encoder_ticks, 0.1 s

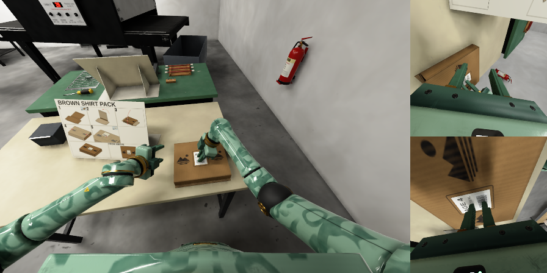R joints 38 -6 -28 68 69 -111 -31, 485 24 859, -6 40 -91, -99 -14 0, 16. L joints 14 47 -41 129 25 -68 -24, 450 187 947, 76 -23 -60, 59 -14 80, 50. Torso joints 390. Base. Head 0 49. Camera 127 0 1424, 66 0 -75, 0 -100 0
2482,1976,1731,2820,2834,780,1698,16,2208,2588,1586,3516,2333,1279,1777,50,390,0,0,2048,2047,2603

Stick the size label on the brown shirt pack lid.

2484,1976,1730,2810,2832,788,1690,16,2207,2685,1602,3523,2380,1378,1735,50,390,0,0,2048,2047,2603
